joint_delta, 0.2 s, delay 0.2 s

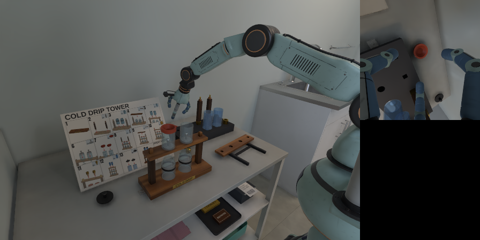R joints -12 57 61 -6 32 63, 735 143 150, 42 4 -91, 63 -74 25, 84, tips 0 -51 146, 43 25 147, -43 25 146. Torso joints 308. Base. Camera -106 705 568, 74 -52 -42, -57 -82 3

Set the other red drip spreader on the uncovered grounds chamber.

R516654318451475620501t500501500i500500500m500500500 B500500500
